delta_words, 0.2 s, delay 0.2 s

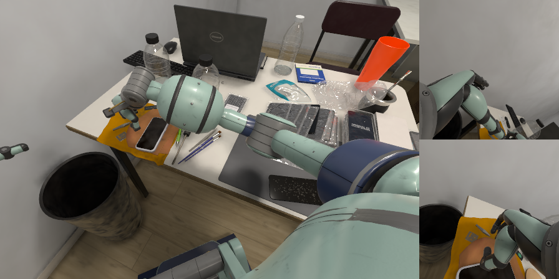R -251 448 431, -7 100 0, -69 -5 72, 21, tips 16 22 107, 17 72 107, 6 44 74, -10 40 66. L -396 285 232, 37 20 91, 93 1 -38, 96, tips 15 12 123, 21 -106 124, 4 -106 125, -13 -107 122. Camera 505, 0 77 63, 100 -1 0

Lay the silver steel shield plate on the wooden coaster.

R left 26 down 20 near 1 ccw 3 tipright 4 open 1t500500500i500500500m500499500r500501500 L right 0 tipaway 0
